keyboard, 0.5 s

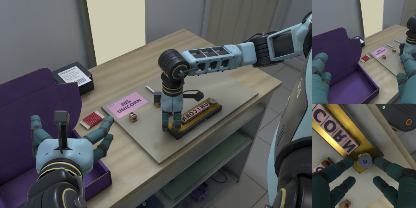R 52 665 624, 0 100 0, 0 0 -100, 31, tips 18 -24 131, 19 24 131, -19 23 131, -19 -23 131. L -150 401 355, -14 34 93, 99 12 11, 112, tips 19 66 131, 19 -66 131, -19 -66 131, -19 66 131. Base. Camera 720, 1 68 73, 100 -1 0

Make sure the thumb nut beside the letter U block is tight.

R> d26 r14 w4 q42
